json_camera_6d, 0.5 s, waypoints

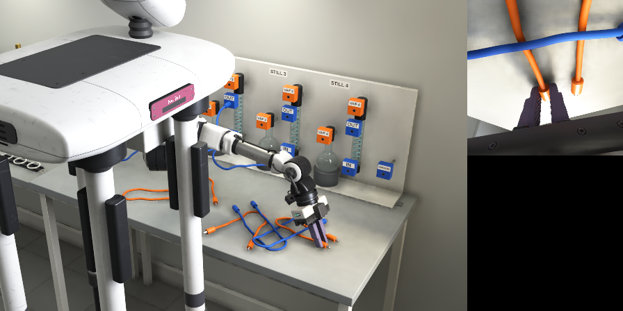R 252 248 1719, 33 94 13, 67 -32 67, 14. Base. Camera 999, 1 -90 -44
{"arm": {"position": [0.252, 0.248, 1.719], "rotation": [-0.667, 0.132, 0.733, 0.669, -0.324, 0.668], "gripper": 0.014}, "base": [0.000, 0.000, 0.000]}

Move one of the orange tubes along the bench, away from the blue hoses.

{"arm": {"position": [0.254, 0.164, 1.678], "rotation": [-0.670, 0.129, 0.731, 0.669, -0.323, 0.670], "gripper": 0.000}, "base": [0.000, 0.000, 0.000]}
